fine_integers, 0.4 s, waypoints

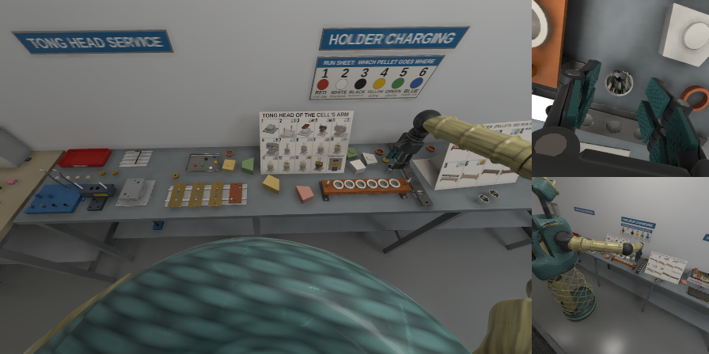R 861 -448 929, -2 -1 -100, 96 26 -2, 54. Base. Camera 122 15 1645, 57 14 -81, 23 -97 0
86073,-44830,92880,-19004,-24850,264,5411,0,0,0

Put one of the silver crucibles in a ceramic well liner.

86098,-45119,89136,-19044,-24895,261,5411,3,0,-1
